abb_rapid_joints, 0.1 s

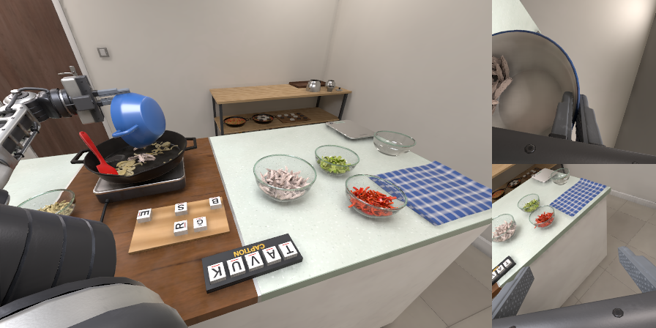R joints 1 76 70 142 -67 93 33, 277 -279 347, 75 34 -57, 38 -92 -4, 110. L joints 128 114 -97 57 -30 77 16, 294 692 294, 95 -30 3, -2 4 100, 7. Torso joints 437. Base. Head 43 33. Camera 105 61 430, 62 57 -54, 68 -73 0
T_ROB_R: MoveAbsJ [0.7,76.2,70.0,142.4,-67.1,93.4,32.8], vmax, fine, tool0;
T_ROB_R: g_MoveTo 110.0;
T_ROB_L: MoveAbsJ [128.0,114.3,-96.8,57.2,-30.1,77.0,16.2], vmax, fine, tool0;
T_ROB_L: g_MoveTo 6.6;
Set_torso [437.0];
Set_base [0.0,0.0,0.0];
Set_head [42.9,32.9];

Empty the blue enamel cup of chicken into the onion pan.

T_ROB_R: MoveAbsJ [0.7,76.2,70.0,142.5,-67.1,93.5,32.7], vmax, fine, tool0;
T_ROB_L: MoveAbsJ [132.7,113.8,-101.7,49.6,-23.3,80.6,14.9], vmax, fine, tool0;
T_ROB_L: g_MoveTo 0.0;
Set_base [-0.2,0.0,0.0];
